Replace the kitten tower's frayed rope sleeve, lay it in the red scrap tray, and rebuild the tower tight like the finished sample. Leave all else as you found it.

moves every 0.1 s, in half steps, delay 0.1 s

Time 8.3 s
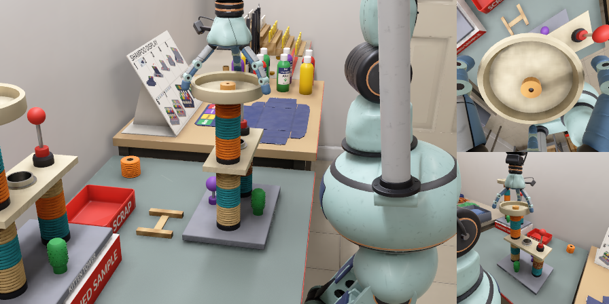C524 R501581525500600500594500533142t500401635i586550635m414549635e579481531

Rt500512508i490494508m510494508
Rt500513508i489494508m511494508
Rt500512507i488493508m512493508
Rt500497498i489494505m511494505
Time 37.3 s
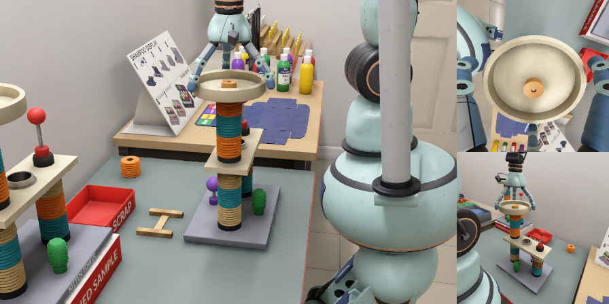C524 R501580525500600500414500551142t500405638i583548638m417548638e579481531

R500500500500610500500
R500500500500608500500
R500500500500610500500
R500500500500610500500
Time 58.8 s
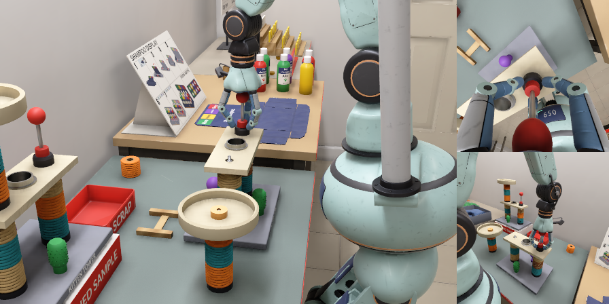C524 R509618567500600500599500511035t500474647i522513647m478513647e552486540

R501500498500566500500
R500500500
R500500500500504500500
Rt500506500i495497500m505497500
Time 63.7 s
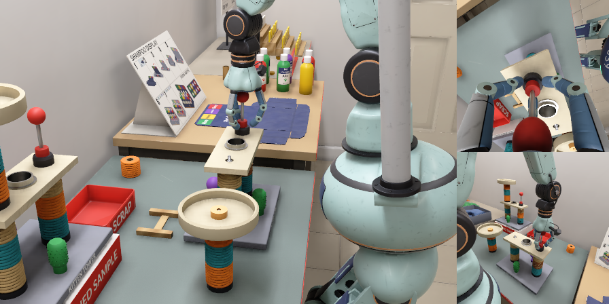C524 R509618567500600501532501405036t500474647i523513647m477513647e553486539

R500500500500610500500
R500502500500610500500
R500502500500610500500
R500500500500610500500
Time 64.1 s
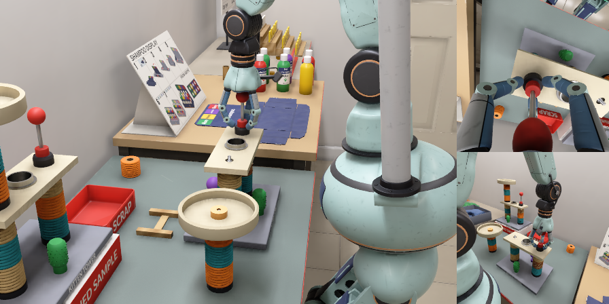C524 R509618566500600501453501412036t500474647i523513647m477513647e553486539

R500500500500610500500
R500500500500612500500
R500500500502612501500
R500500500502610501500
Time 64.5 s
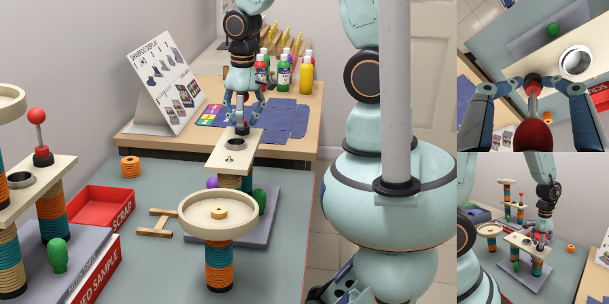C524 R509618566500600500403500474036t500474647i523513647m477513647e553486540

R500500500500612500500
R500500500499612502500
R500500500499612502500
R500500500500610500500
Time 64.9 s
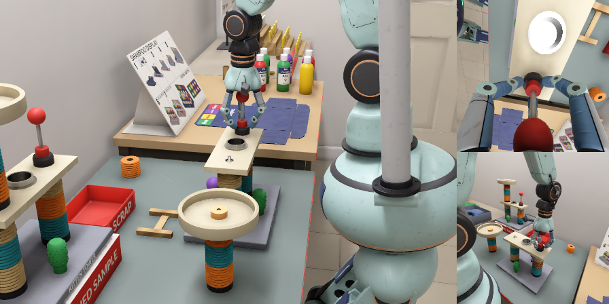C524 R509618566500600500416500554036t500474647i523513647m477513647e553486540

R500500500500610500500
R500500500500610500500
R500500500500610500500
R500500500502610501500
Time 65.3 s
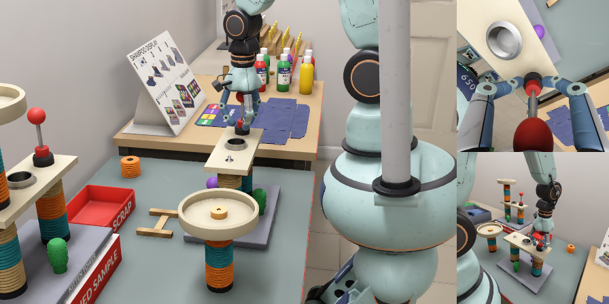C524 R509618566500600500482500598036t500474647i523513647m477513647e553486540

R500500500502610501500
R500500500500610500500
R500500500500608500500
R500500500500608500500
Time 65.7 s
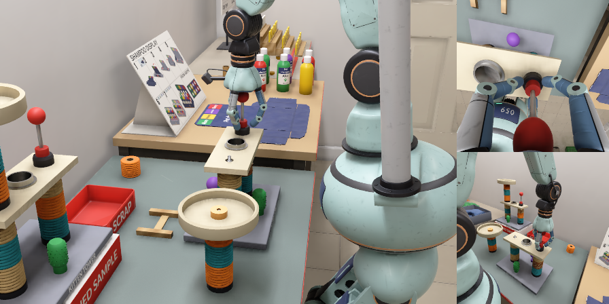C524 R509618567500600500560500580036t500474647i523513647m477513647e553486540

R500500500500610500500
R500500500500610500500
R500500500502610501500
R500500500502604501500
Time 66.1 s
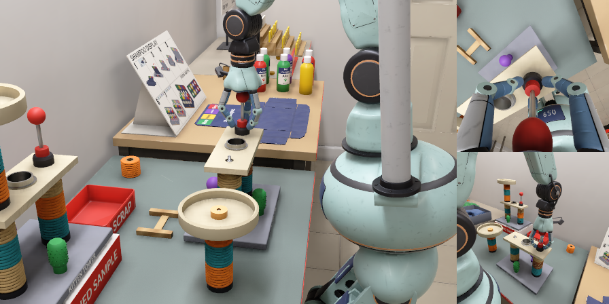C524 R509618567500600500599500511036t500474647i523513647m477513647e553486540

R500500500500566500500
R500500500500524500500
hold
Rt500506500i495497500m505497500
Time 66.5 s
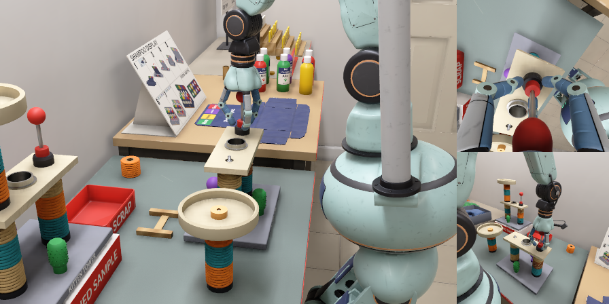C524 R509618567500600501596500471036t500474647i523513647m477513647e553486540

Ri496498500m504498500
Rt500505498i494497498m506497498
Rt500505500i496498500m504498500
Rt500505500i496498500m504498500
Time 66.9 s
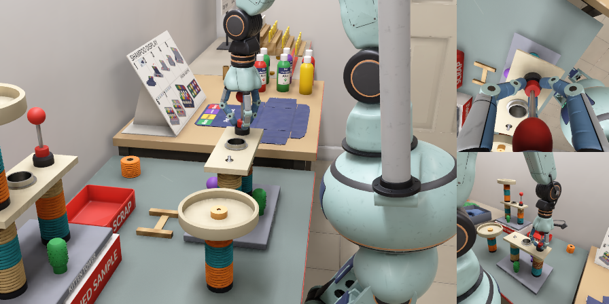C524 R509618567500600501596500471025t500479646i518510646m482511646e553486539

Rt500503501m503498501
Rt500501499i499499499m502499499
Rt500504498i494497497m506496497
R500502500500492500500t500506496i492496495m508495495
R500500500500454500500t500506497i492496496
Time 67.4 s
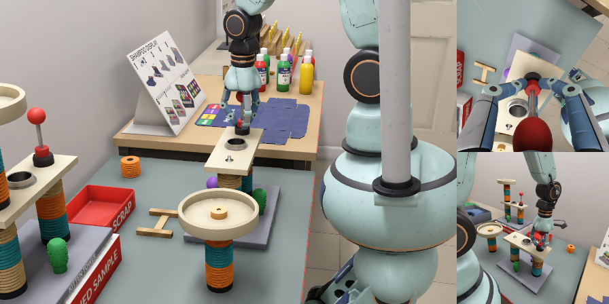C524 R509618567500600501596500471023t500481647i517509646m483510647e553486539

R500500500500414500500t500505498i494496497m507496497
R500500500500394500500t500504499i495497498m506498498
R500500500500390500500
R500500500500390500500t500505498i494496497m507497497
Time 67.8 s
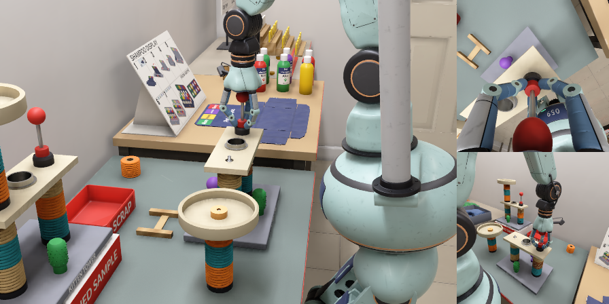C524 R509618567500600501597500524022t500481646i516510646m482509646e553486539

R500500500500388500500i493495497m508496497
R500500500500388500500t500506497m508496496
R500500500498390499500
R502500501498388499500
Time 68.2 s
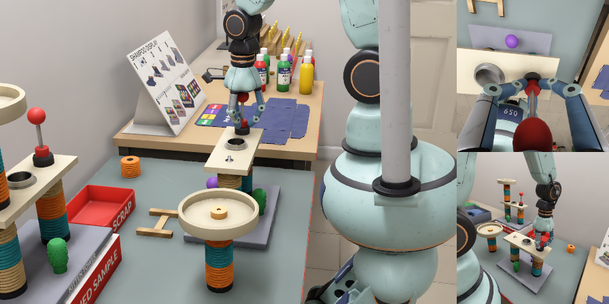C524 R509618567500600501549499587022t500481646i516510646m483509647e553486539

R503500499500390500500
R501500498500388500500
R503500499500388500500
R502500501499390497500
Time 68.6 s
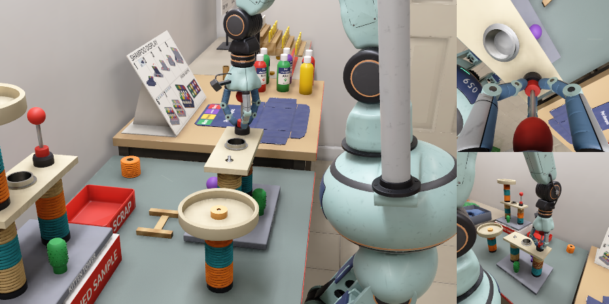C524 R509618567500600501468499595022t500481646i517510646m483509646e553486539

R502500501499390497500
R502500501498390499500
R502500501500392500500
R502500501501390498500
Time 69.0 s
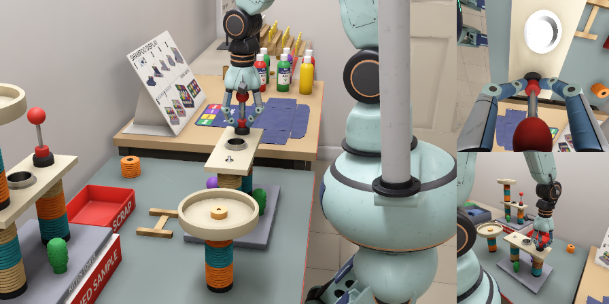C524 R509618567500600500409500542022t500481646i517510646m483509646e553486539

R502500501501390498500
R502500501499390497500
R502500501499388497500
R502500501500390500500
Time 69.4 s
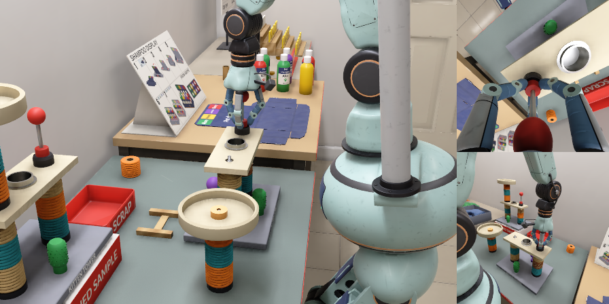C524 R509618566500600500408500461022t500482646i516511646m483510646e553486539

R502500501500390500500
R502500501501390498500
R500500500501388498500
R500500500500388500500
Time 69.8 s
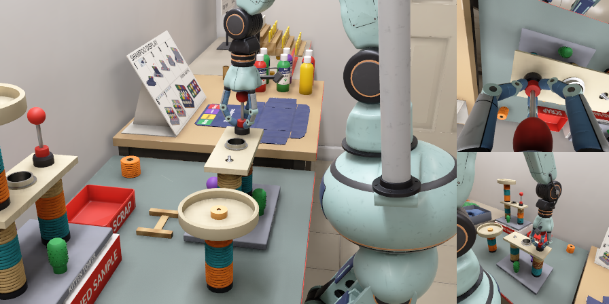C524 R509617566500600500464500407022t500482646i516511646m482510646e553486539

R502500501500388500500t500505498
R501500503501390498500t500502499i496497498m505498498
R499500502501396498500t500497500i502500499m500501499
R500500500500436500500t500493500i506503500m496504500
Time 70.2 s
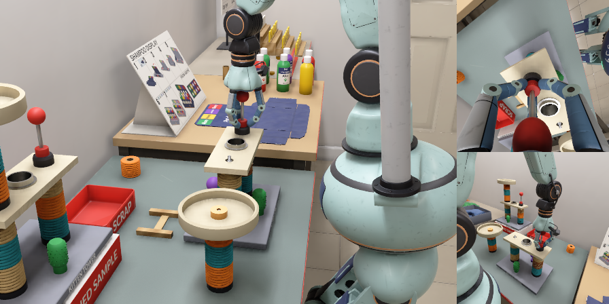C524 R509617566500600500545500411022t500481646i516510646m482509646e553486539

R500500500502478501500t500493501i507503501m495504501
R500500500502496501500i506503501
Rt500498500i503501500
Ri501500500
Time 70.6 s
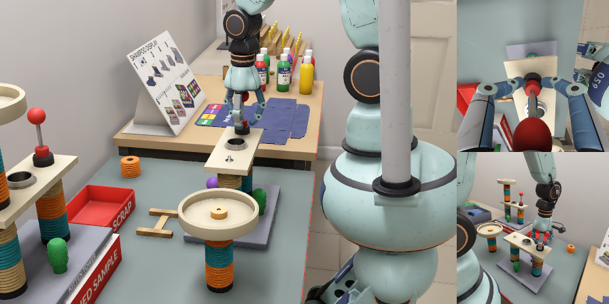C524 R509618567500600501569500428035t500474647i522513647m478513647e553486539

R500500500500508500500
R500500500500546500500
R500500500500586500500
R500500500500606500500
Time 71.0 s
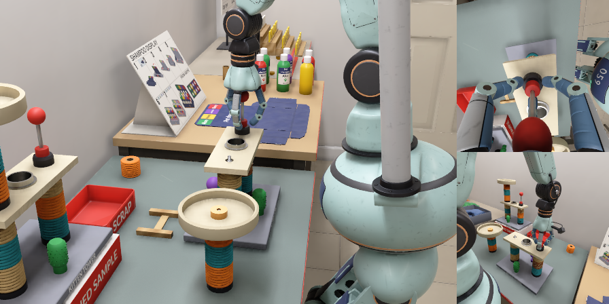C524 R509618567500600501558501419036t500474646i523513647m477513647e553486539

R500500500500608500500
R500500500500610500500
R500500500500610500500
R500500500502610501500
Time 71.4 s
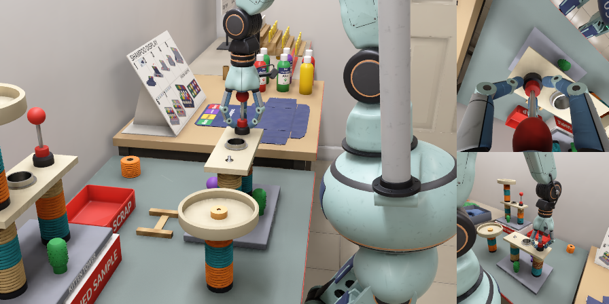C524 R509618566500600500482500402036t500474646i523513647m477513647e553486539

R500500500502610501500
R500500500500610500500
R500500500500610500500
R499500502500612500500
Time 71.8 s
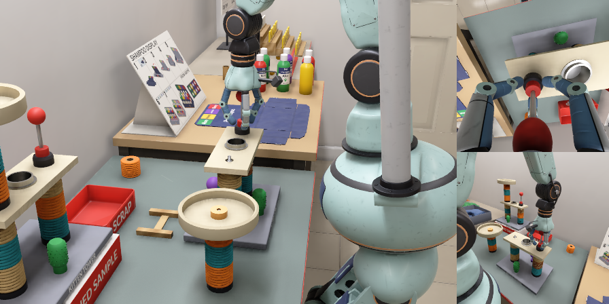C524 R509618566500600501416501446036t500474646i523513647m477513647e553486539

R500500500499608502500
R500500500501608503500
R500500500502608501500
R500500500500610500500
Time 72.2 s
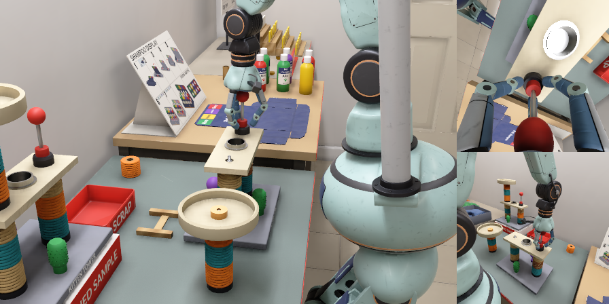C524 R509618567500600501403500526036t500474646i523513647m477513647e553486539

R500500500500612500500
R500500500500612500500
R500500500500612500500
R500500500500610500500
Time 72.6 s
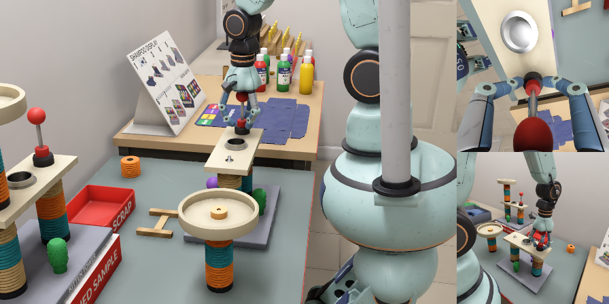C524 R509618567500600501452499588036t500474646i523513647m477513647e553486539

R500500500500610500500
R500500500502612501500
R500500500502608501500
R500500500501608503500
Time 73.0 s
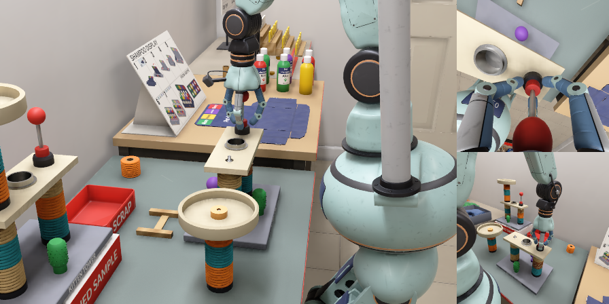C524 R509618567501600501533499594036t500474646i523513647m477513647e553486539

R500500500499610502500
R500500500500612500500
R500500500500610500500
R500500500500608500500
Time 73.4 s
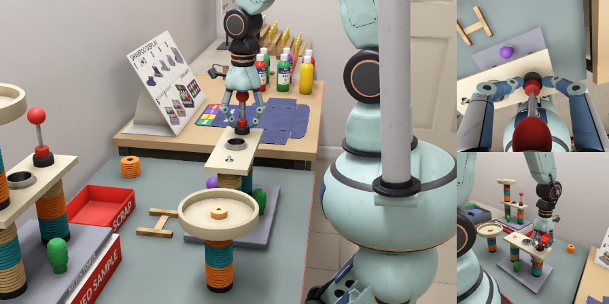C524 R509618567500600500592500540036t500474646i523513647m477513647e553486539

R500500500500604500500
R500500500500564500500
R500500500500522500500
hold
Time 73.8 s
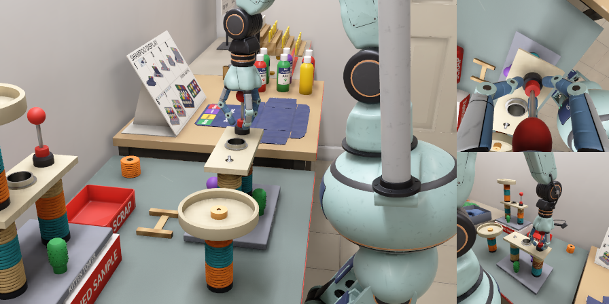C524 R509618567500600500597500474036t500474646i523513647m477513647e553486539

Rt500505500i495497500m506497500
Rt500511500i489494500m511494500
Rt500511500
Rt500503499i495498498m505497498
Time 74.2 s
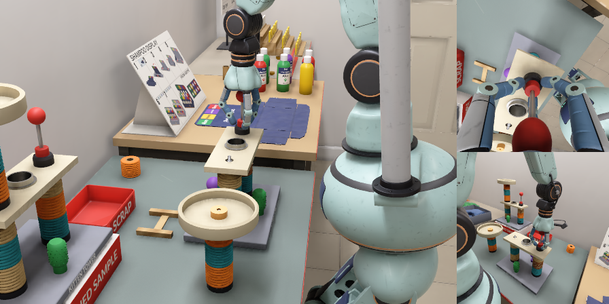C524 R509618567500600500596500472028t500478646i519511647m481511647e553486539

Rt500505497i493496496m509495495
Ri492496494m509495494
R500500500502492501500i492496496
R500500500502454501500
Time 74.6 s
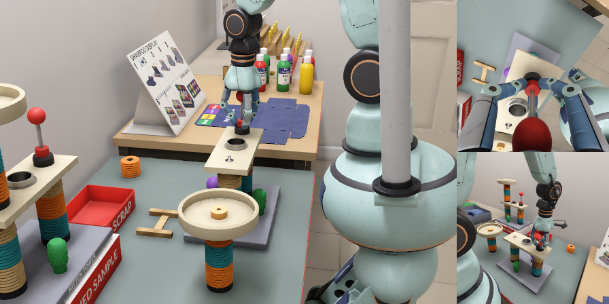C524 R509617567500600500596500472022t500481646i516509647m483510647e553486539

R500500500500414500500
R500500500500394500500
R500500500500388500500
R500500500500390500500
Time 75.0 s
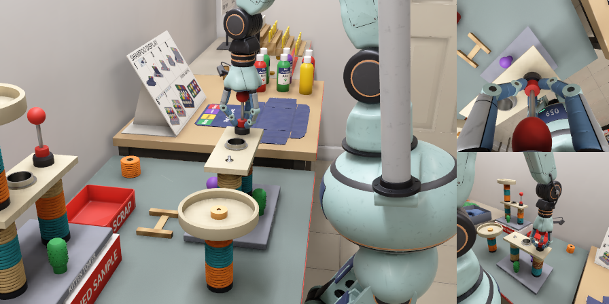C524 R509617567500600500597500526022t500481646i516510646m483509647e553486539

R500500500500392500500
R500500500500388500500
R501500498498390499500
R501500498498392499500
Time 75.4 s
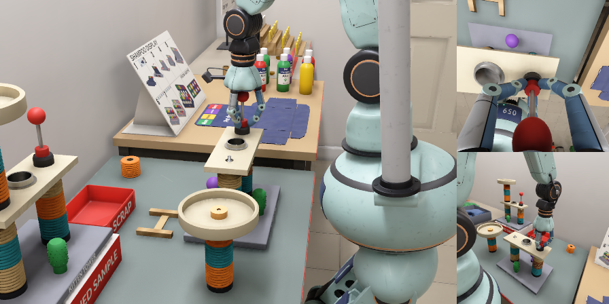C524 R509617567500600501547499588022t500481646i516510646m483509647e553486539

R501500498500388500500
R501500498500388500500
R503500499499390497500
R502500501499390497500
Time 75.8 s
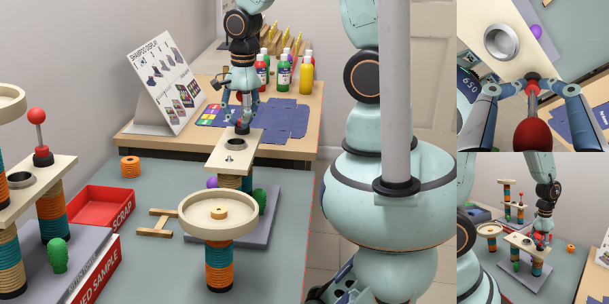C524 R509617567499600501468499595022t500481646i516510646m483510647e553486539

R502500501498390499500
R503500499498388499500
R503500499500388500500
R502500501501390498500
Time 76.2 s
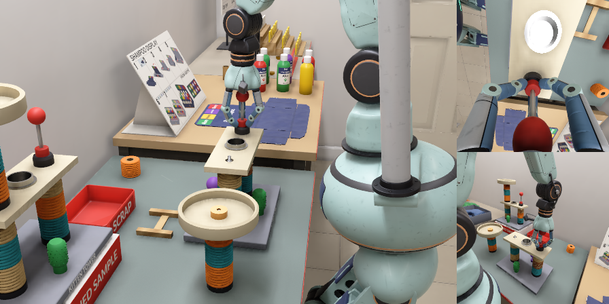C524 R509617567500600500409500541022t500481646i517510647m483510646e553486539

R502500501501388498500
R502500501499388497500
R502500501498390499500
R502500501500388500500
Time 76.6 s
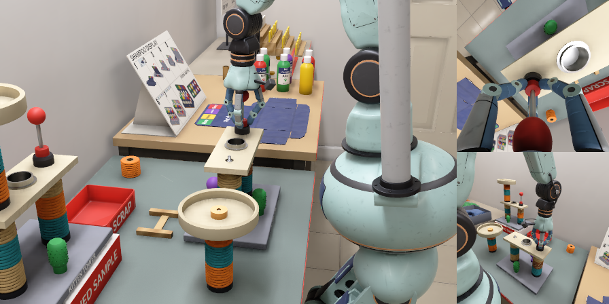C524 R509617566500600501408500461022t500481646i516511647m483510646e553486539

R502500501501388498500
R502500501501390498500
R502500501500390500500
R501500503500388500500
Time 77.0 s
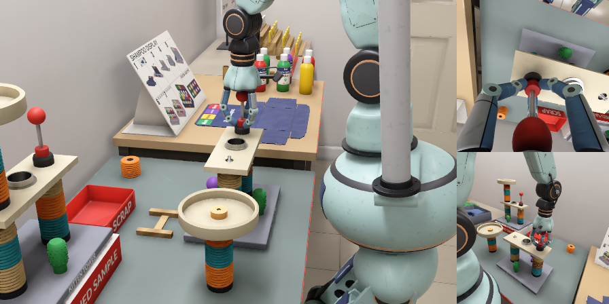C524 R509617566500600500466500406022t500481646i516511646m483509646e553486539

R501500503501388498500
R499500502501388498500t500502498i496496497m506497497
R499500502500398500500t500497500i502500499m500501499
R499500502500434500500t500493500i506502500m496504500
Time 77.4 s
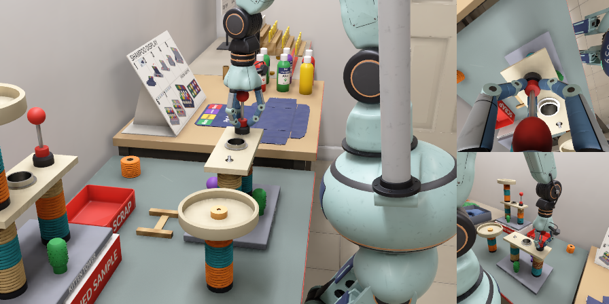C524 R509617566500600500546500411022t500481646i516511646m482509646e553486539

Rt500493501i507502501m495504501
R500500500i506502501
hold
R500500500500508500500i501501500
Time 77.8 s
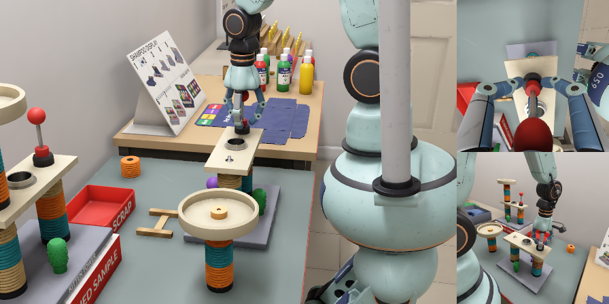C524 R509617567500600500569500428034t500474647i522512647m478512647e553486539

R500500500502546501500
R500500500502586501500
R500500500500608500500
R500500500500610500500
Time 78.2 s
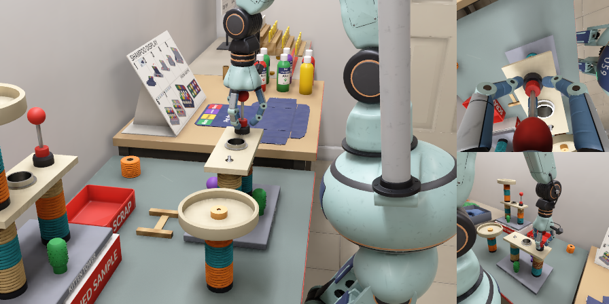C524 R509617567500600501542501409036t500474647i523513647m478513647e553486539

R500500500500610500500
R500500500500610500500
R500500500500610500500
R500500500502612501500
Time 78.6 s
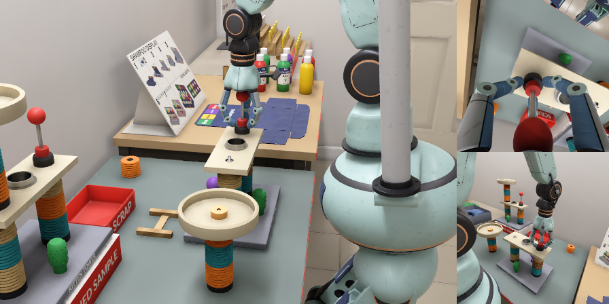C524 R509617567500600500463501407036t500474647i523513647m478513647e553486539

R500500500502612501500t500501500
R500500500500608500500
R500500500499608502500
R500500500499610502500
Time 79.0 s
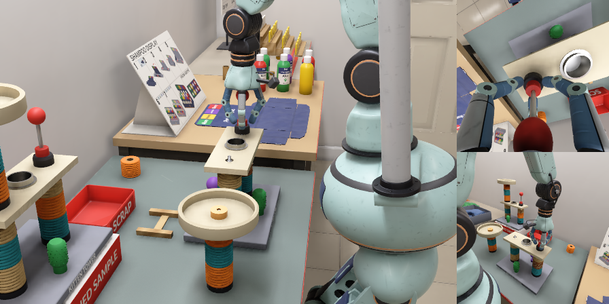C524 R509617567500600501407501464036t500474647i523513647m478513647e553486539

R500500500500610500500
R500500500500610500500
R500500500500612500500
R500500500500610500500
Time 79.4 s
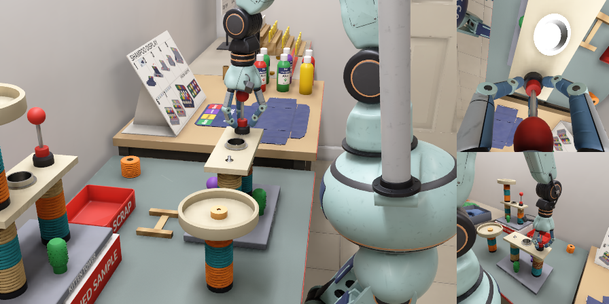C524 R509617567500600500411500545036t500474647i523513647m478513647e553486539

R500500500500610500500
R500500500502610501500
R500500500502610501500
R500500500500610500500
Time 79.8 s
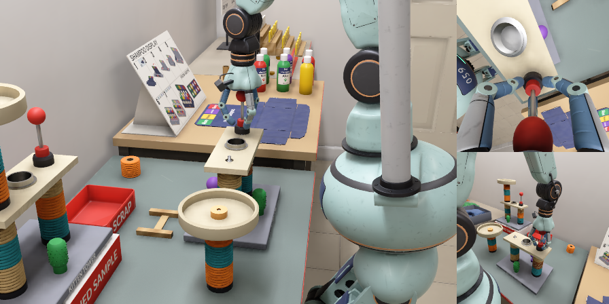C524 R509617567500600501472499596036t500474647i523513647m478513647e553486539

R500500500500612500500
R500500500500610500500
R500500500502612501500
R500500500502610501500
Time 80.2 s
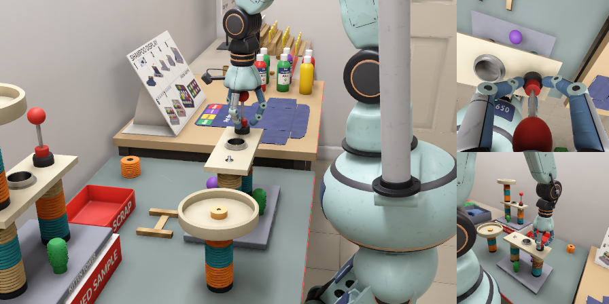C524 R509617567501600500552499585036t500474647i523513647m478513647e553486539

R500500500500610500500
R500500500499612502500
R500500500502608501500
R500500500502602501500
